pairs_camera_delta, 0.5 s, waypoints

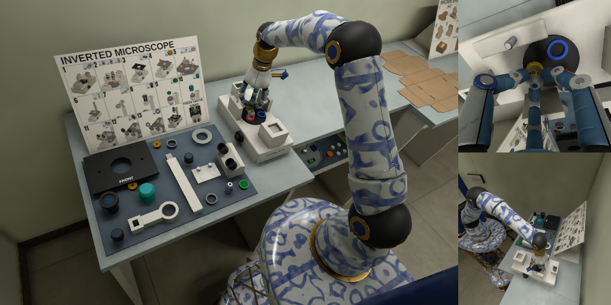R 80 -180 983, -14 61 78, -33 72 -62, 19, tips 0 -18 145, 16 8 146, -15 9 146. Base. Camera 754, 14 -61 -78

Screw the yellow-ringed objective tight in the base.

position x=+1 y=+1 z=-1 rotation rx=-5.6 ry=+25.3 rz=+32.4 grip=-16 thumb thumb_x=+0 thumb_y=+13 thumb_z=-6 index index_x=-18 index_y=-9 index_z=-10 middle middle_x=+17 middle_y=-10 middle_z=-10 | base forward=+0 left=+0 turn_left=+0.0
